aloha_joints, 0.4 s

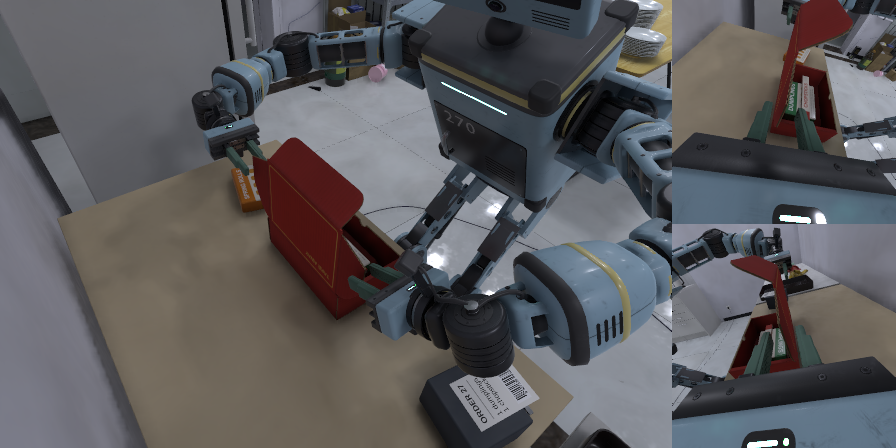R joints 107 50 -83 72 -14 66 -93, 604 -193 181, 3 99 -14, 100 -3 0, 33. L joints 138 41 -125 71 0 63 82, 614 173 187, -2 -90 -43, -100 2 0, 33. Torso joints 351. Base. Camera 906 440 684, -46 -55 -70, -79 62 3
[2.403, 0.711, -2.185, 1.242, 0.006, 1.099, 1.436, 0.30, 1.864, 0.871, -1.442, 1.262, -0.242, 1.146, -1.622, 0.30, 0.351, 0.000, 0.000, 0.000]

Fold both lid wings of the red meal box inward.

[2.358, 0.654, -2.159, 1.284, 0.011, 0.991, 1.434, 0.24, 1.848, 0.826, -1.436, 1.315, -0.264, 1.043, -1.605, 0.24, 0.350, 0.000, 0.000, 0.000]
